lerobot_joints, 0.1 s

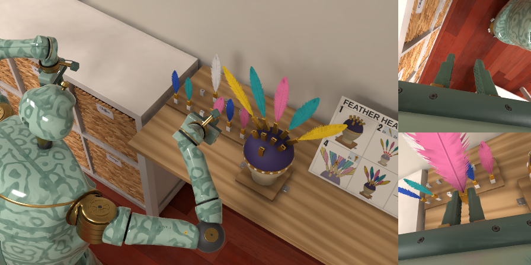R joints 88 51 -53 120 74 -85 -97, 646 -186 211, 80 28 -53, 19 -96 -22, 13. L joints 118 79 -74 137 160 -134 48, 377 317 165, 0 -1 -100, -88 -47 0, 34. Torso joints 148. Base. Camera -151 -930 1546, 43 44 -79, 71 -70 0
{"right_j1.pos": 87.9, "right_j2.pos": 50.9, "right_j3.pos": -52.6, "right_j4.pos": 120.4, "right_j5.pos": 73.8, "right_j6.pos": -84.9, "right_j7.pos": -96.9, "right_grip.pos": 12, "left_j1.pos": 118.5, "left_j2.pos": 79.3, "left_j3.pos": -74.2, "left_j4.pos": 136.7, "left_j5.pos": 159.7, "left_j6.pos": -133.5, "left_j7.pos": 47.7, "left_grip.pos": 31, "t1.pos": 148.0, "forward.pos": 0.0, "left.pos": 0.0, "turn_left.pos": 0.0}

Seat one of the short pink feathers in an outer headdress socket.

{"right_j1.pos": 89.2, "right_j2.pos": 58.6, "right_j3.pos": -48.0, "right_j4.pos": 118.1, "right_j5.pos": 83.8, "right_j6.pos": -80.3, "right_j7.pos": -104.6, "right_grip.pos": 0, "left_j1.pos": 118.5, "left_j2.pos": 79.2, "left_j3.pos": -74.3, "left_j4.pos": 136.7, "left_j5.pos": 159.7, "left_j6.pos": -133.6, "left_j7.pos": 47.8, "left_grip.pos": 31, "t1.pos": 148.0, "forward.pos": -0.1, "left.pos": 0.0, "turn_left.pos": 0.0}
